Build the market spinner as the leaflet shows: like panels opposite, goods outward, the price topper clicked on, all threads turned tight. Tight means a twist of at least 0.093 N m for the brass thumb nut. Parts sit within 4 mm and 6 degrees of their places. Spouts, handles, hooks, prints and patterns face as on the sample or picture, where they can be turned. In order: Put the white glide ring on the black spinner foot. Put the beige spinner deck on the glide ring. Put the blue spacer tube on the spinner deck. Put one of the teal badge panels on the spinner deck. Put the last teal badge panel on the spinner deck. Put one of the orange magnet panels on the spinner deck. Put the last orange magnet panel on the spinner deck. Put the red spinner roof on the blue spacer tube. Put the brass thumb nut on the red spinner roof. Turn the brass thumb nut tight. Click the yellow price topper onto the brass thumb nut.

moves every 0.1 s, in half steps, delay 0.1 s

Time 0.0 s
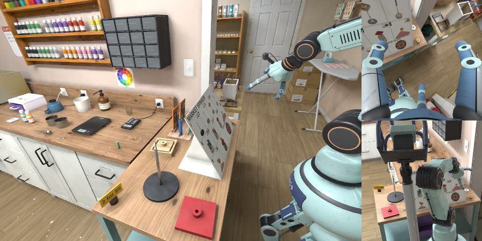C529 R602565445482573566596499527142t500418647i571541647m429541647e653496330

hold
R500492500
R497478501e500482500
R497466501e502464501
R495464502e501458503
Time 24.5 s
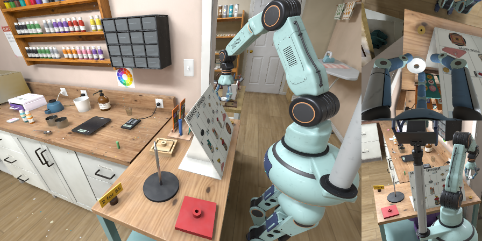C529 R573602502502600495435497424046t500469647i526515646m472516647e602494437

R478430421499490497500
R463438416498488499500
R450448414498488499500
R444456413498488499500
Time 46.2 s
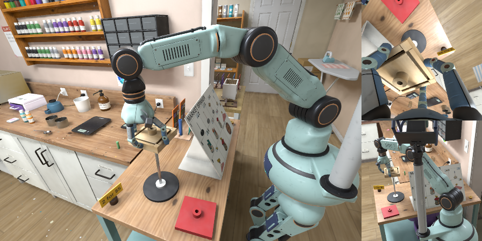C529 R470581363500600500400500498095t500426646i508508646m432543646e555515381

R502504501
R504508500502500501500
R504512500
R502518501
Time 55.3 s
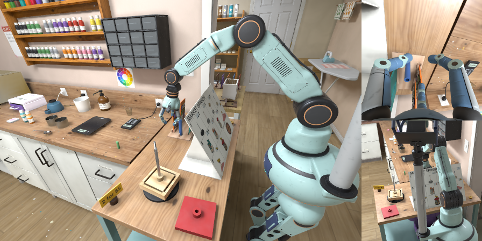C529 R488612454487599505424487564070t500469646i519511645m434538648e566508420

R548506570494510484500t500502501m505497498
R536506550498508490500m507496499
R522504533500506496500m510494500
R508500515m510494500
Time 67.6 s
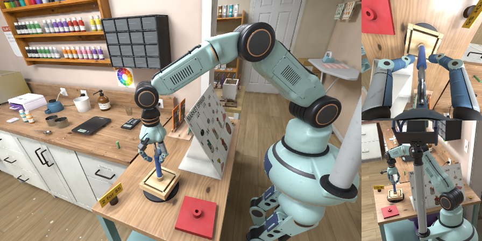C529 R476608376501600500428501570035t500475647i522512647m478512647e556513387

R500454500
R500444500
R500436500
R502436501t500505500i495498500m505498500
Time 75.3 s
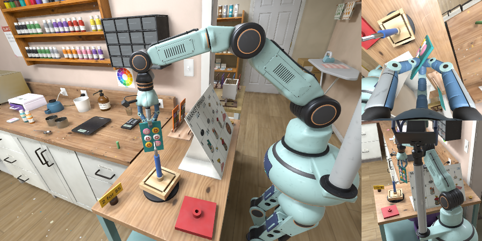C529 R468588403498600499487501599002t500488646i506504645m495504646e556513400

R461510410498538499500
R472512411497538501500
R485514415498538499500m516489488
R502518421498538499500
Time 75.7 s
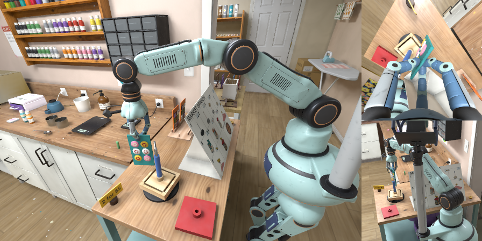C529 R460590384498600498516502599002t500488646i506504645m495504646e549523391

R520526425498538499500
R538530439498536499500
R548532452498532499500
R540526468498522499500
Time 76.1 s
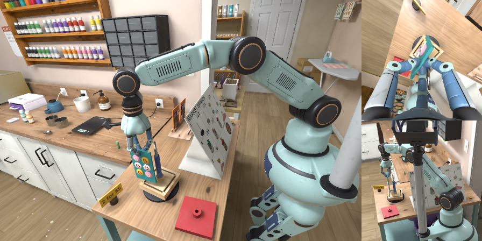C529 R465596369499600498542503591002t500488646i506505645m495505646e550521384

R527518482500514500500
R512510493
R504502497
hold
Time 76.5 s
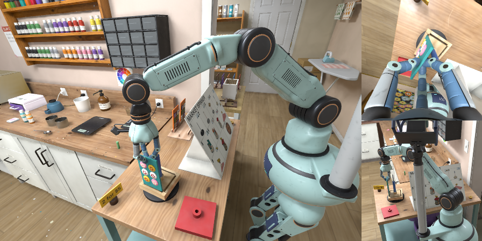C529 R470600365498600498550503586002t500488646i506505645m495505646e554516383

hold
hold
R503502504501500503500
R506504505500502504500
R505506504501502503500
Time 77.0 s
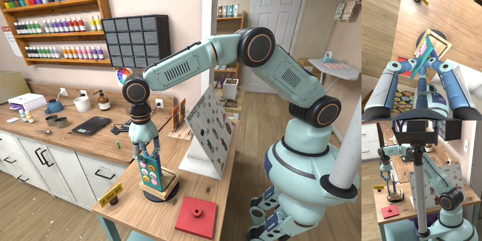C529 R470600365498600498550503586002t500488646i506505645m495505646e555516383

R501508503501500503500
R500512500
R500510500
R500510500
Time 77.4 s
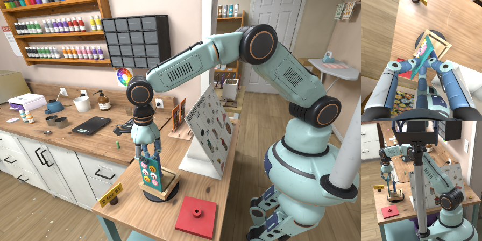C529 R471602366496600498551504586002t500488646i506505645m495505646e556514383

R500510500
R501510498
R501510498
R500510500
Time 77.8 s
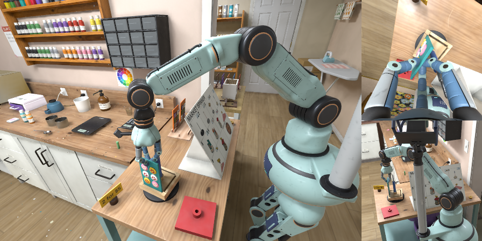C529 R471604366496600498551504586002t500488646i506505645m495505646e555515383

R500510500
R500508500
R500506500
hold
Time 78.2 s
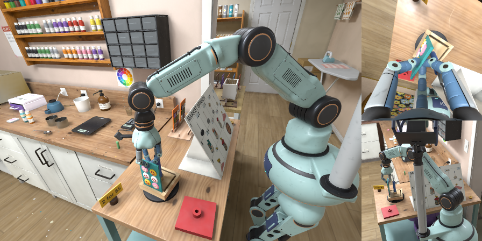C529 R471606366496600498551504586002t500488646i506505645m495505646e555516383

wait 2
Rt500509496i491494495m508494495
Rt500500499i499500500m501500500
Rt500498500i502501500m498501500
Rt500496500i503502500m497502500
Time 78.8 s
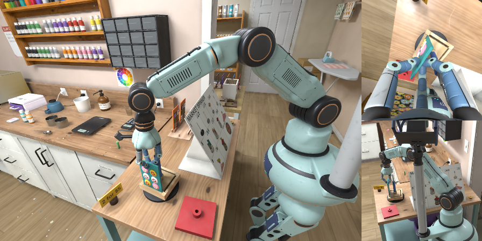C529 R471606366496600498551504586004t500486647i507505646m494505646e555516383

Rt500494500i507503500m491504500
Rt500493500i507503501m491504500
Rt500498500
Ri504502501
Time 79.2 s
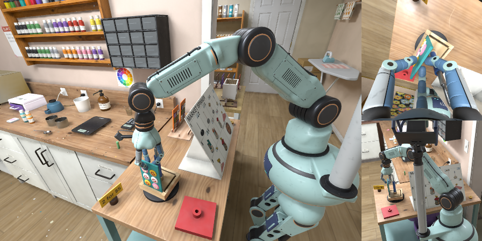C529 R471606366496600498551504586019t500480647i513508646m486509646e555516383

hold
hold
R500486500
R500470500
R502448501
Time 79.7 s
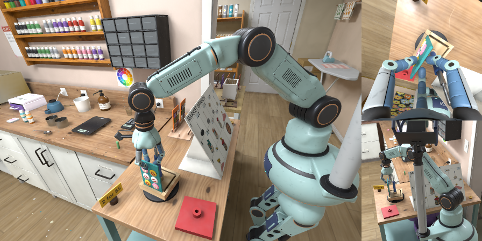C529 R471605366496600498551504586022t500481647i516510647m484510646e555515383

R505432503500496504500
R514418513500490513500
R521414526499484521500
R528428543500478527500
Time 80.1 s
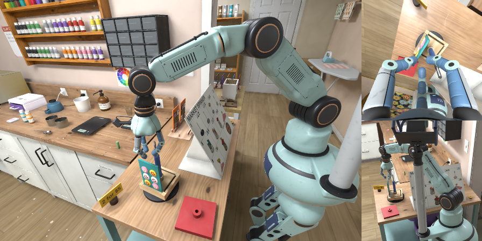C529 R472592367491600498547506588022t500481647i516510647m484510646e561508384

R531452555504476529500
R531470568508474526500
R533482580511472523500t500499500i501500500m498500500
R535494592515470514500
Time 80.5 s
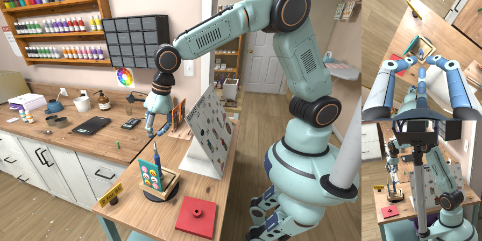C529 R478580378472596497529512595022t500481647i516510647m484510646e578494391

R535500599518470504500
R532506604518470500500
R533512607519468498500
R534516605521468497500
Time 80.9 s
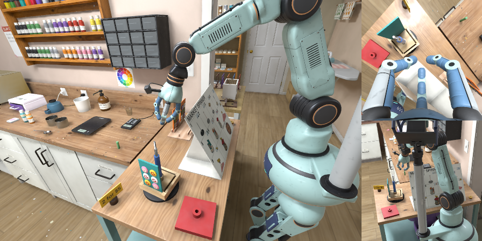C529 R485579400466594501506501600024t500480647i517510647m482510646e588489398

R534516605521470497500
R533518602520470496500
R534520605520468494500
R533520602519470493500
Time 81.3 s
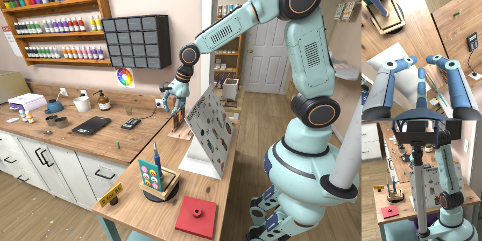C529 R493583423467594506482487598024t500480647i517510647m482510646e592488403

R533522602519470493500
R536524604519470493500
R539524603520470492500
R539522603519468489500
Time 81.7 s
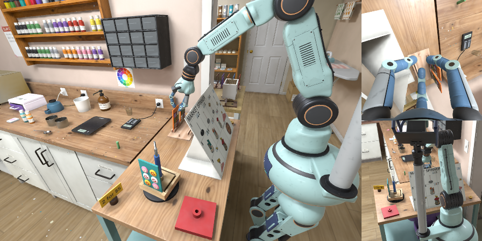C529 R500587445469594511460476588024t500480647i517510647m482510646e592488409

R538522601515468487500
R539522599510468483500
R541522595506470478500
R542522593501470476500
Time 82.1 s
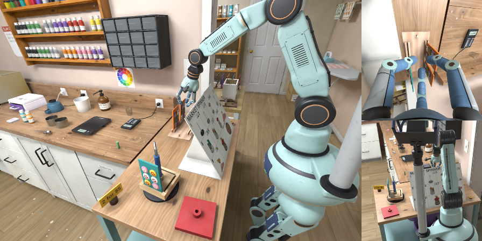C529 R509592467475596514438473573024t500480647i517510647m482510646e590491416

R543524591496470476500
R543524590493470479500
R545522591492468480500
R541520582494470486500
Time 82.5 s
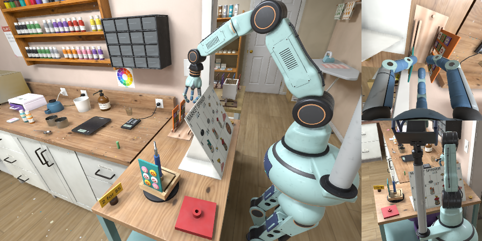C529 R519597487489599507419487558024t500480647i517510647m482510646e584498429

R538520574496474489500
R528514553498482495500
R517508533499488497500
R508502515
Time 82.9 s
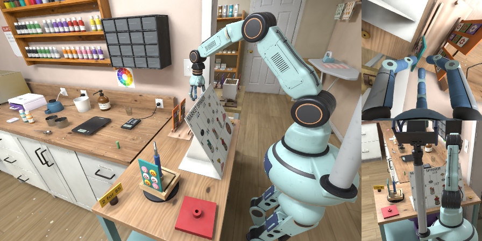C529 R527601503496600501409496541024t500480647i517510647m482510646e582506440

hold
hold
R498500499
hold
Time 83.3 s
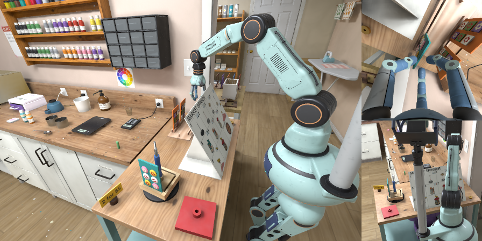C529 R529602505496600501408496539024t500480647i517510647m482510646e583506442

hold
R500508500
R500518500501500503500
R500532500
R501538503
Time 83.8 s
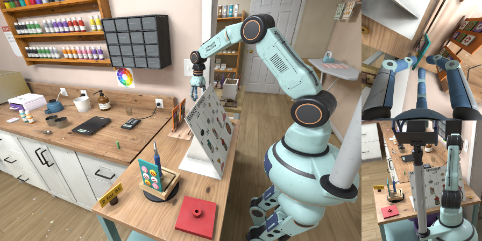C529 R528604505496600502408495539024t500480647i517510647m482510646e582507442

R499532502500498500500
R499524502
R500512500
hold
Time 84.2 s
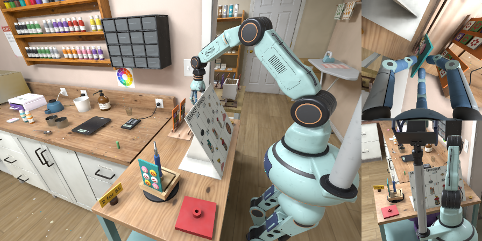C529 R528610505495600502408495539024t500480647i517510647m482510646e581509444

hold
Rt500505500i495498500m504498500
hold
Rt500505500i495497500
Rt500505500i495497500m504498500
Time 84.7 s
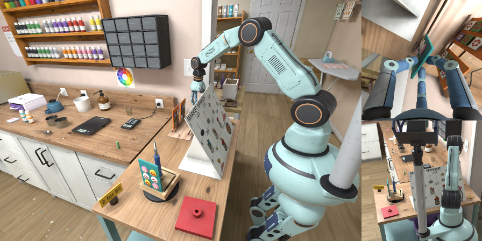C529 R528611505495600502408495539018t500484647i514509647m485509646e581509444

Rt500505500i495497500m504498500
Rt500505500i495497500m504498500
Rt500499500i500499499m504497500
Rt500499499m504497500
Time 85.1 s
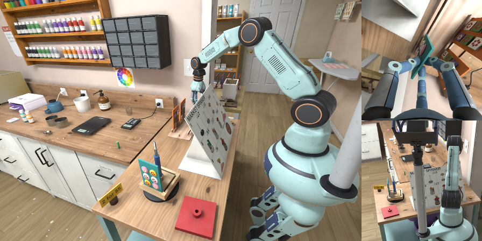C529 R528611505495600502408495539010t500488647i510507648m488507647e581509444

Rm505496500
Rm505496499
Rm506496499
Rt500507497i493496496m508495495
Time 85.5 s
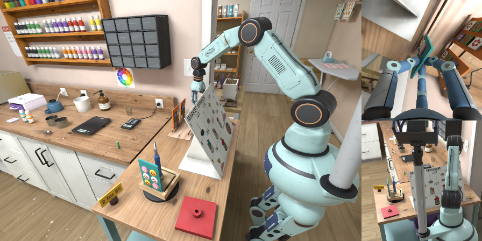C529 R528611505495600502408495539008t500486647i511506646m492505648e581509444

Rt500513494i485492491m514491489
Rt500517491i481489487m519488484
Rm517488486
hold
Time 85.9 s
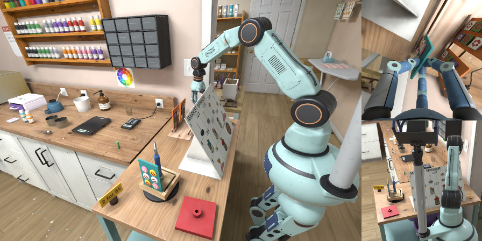C529 R528611505495600502408495539002t500488646i507504644m495504646e581509444

Ri484490489
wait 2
R501486498
R501472498
R499452493500498500500
R497438483500496500500
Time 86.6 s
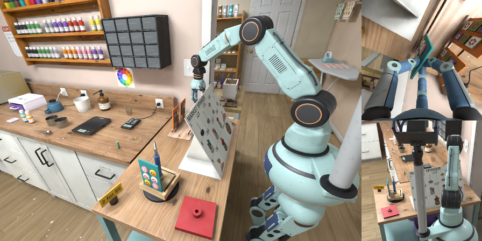C529 R528607505495600502408495538002t500488646i507504644m495504646e582508443

R487434458501486498500
R477440433501478498500
R466454413501472498500
R463470402501468498500
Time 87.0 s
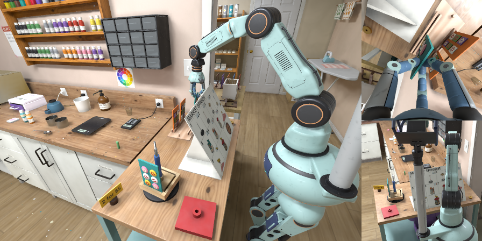C529 R525593494496600502404495527002t500488646i506504644m495504646e584501435

R462484399501466498500
R462490399501466498500
R462494399499466497500
R464498400499466497500
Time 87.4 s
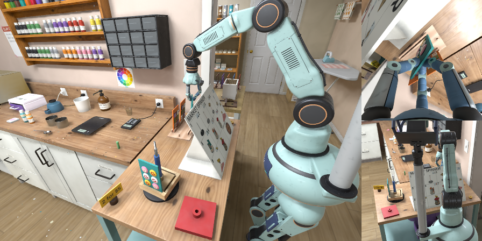C529 R516590472497600503400497502002t500488646i506504644m495504646e584496424

R463500398500466496500
R462500399501466498500t500516491m516489488
R463502398501466498500
R464502399499466497500
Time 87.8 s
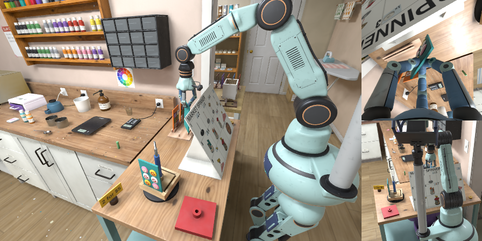C529 R508590450498600503403499476002t500488646i506504644m495504646e583494415

R464504399499466497500
R464504400499468497500
R464504400499466497500
R464506400499466497500
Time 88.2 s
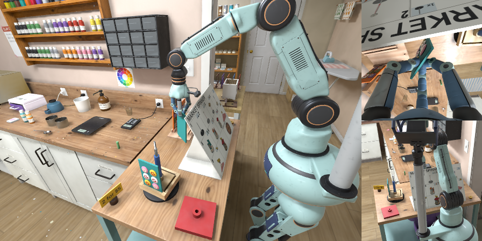C529 R500591428500600503412502452002t500488646i506504644m495504646e579495408

R464510400499466497500
R460514399498464499500
R458518402498464499500
R460522408498464499500
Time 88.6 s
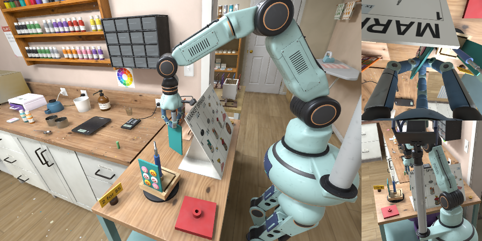C529 R492593406501600503428503431002t500488646i506504644m495504646e573498400

R464524418498468499500
R469524432498472499500
R475520450498478499500
R483514470498486499500
